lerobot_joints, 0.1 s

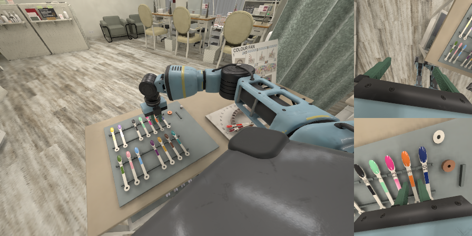R joints 115 35 -94 82 86 -83 55, 587 -215 27, -1 -1 -100, -13 -99 1, 24. L joints 146 59 -85 114 -67 108 -120, 423 287 300, 0 0 -100, 0 -100 0, 110. Torso joints 345. Base. Head -37 47. Camera 198 -48 486, 54 -41 -73, -61 -79 0
{"right_j1.pos": 114.6, "right_j2.pos": 34.7, "right_j3.pos": -93.7, "right_j4.pos": 81.9, "right_j5.pos": 85.6, "right_j6.pos": -82.8, "right_j7.pos": 55.3, "right_grip.pos": 22, "left_j1.pos": 146.1, "left_j2.pos": 59.0, "left_j3.pos": -85.0, "left_j4.pos": 114.2, "left_j5.pos": -66.7, "left_j6.pos": 108.1, "left_j7.pos": -120.4, "left_grip.pos": 100, "t1.pos": 345.3, "forward.pos": 0.0, "left.pos": 0.0, "turn_left.pos": 0.0, "pan.pos": -37.4, "tilt.pos": 47.0}

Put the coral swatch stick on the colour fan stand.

{"right_j1.pos": 114.7, "right_j2.pos": 34.7, "right_j3.pos": -93.7, "right_j4.pos": 82.0, "right_j5.pos": 85.6, "right_j6.pos": -82.8, "right_j7.pos": 55.3, "right_grip.pos": 22, "left_j1.pos": 146.1, "left_j2.pos": 59.0, "left_j3.pos": -85.0, "left_j4.pos": 114.2, "left_j5.pos": -66.7, "left_j6.pos": 108.1, "left_j7.pos": -120.5, "left_grip.pos": 100, "t1.pos": 345.3, "forward.pos": 0.0, "left.pos": 0.2, "turn_left.pos": 0.0, "pan.pos": -37.3, "tilt.pos": 47.0}
